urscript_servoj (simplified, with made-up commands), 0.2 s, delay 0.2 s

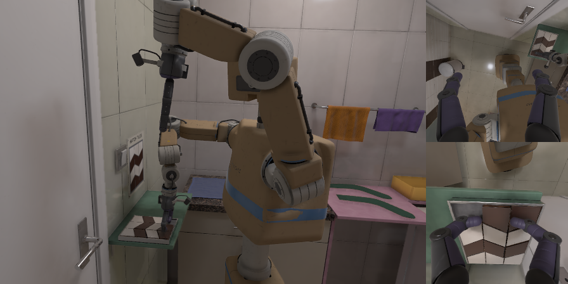R joints 95 18 -111 115 -71 -7 110, 324 -162 23, 5 -1 -100, 25 97 0, 47, tips 0 -34 130, 0 30 131. L joints 161 12 -147 66 79 115 14, 333 197 513, 15 0 -99, 0 -100 0, 126, tips 0 75 146, 0 -74 147. Torso joints 681. Base. Camera 329 816 604, -18 -96 -22, -98 17 4
right: servoj([1.6535, 0.3122, -1.9426, 1.9994, -1.2425, -0.1260, 1.9153])
right: rq_move(160)
right: set_thumb([0.000, -0.034, 0.130])
right: set_index([0.000, 0.030, 0.131])
left: servoj([2.8050, 0.2175, -2.5580, 1.1575, 1.3777, 2.0102, 0.2430])
left: rq_move(0)
left: set_thumb([0.000, 0.075, 0.146])
left: set_index([0.000, -0.074, 0.147])
set_torso([0.681])
set_base([0.000, 0.000, 0.0000])

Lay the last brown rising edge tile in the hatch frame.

right: servoj([1.6595, 0.3149, -1.9388, 2.0043, -1.2461, -0.1200, 1.9181])
right: rq_move(156)
right: set_thumb([0.000, -0.034, 0.131])
right: set_index([0.000, 0.033, 0.132])
set_base([0.000, 0.000, 0.0001])
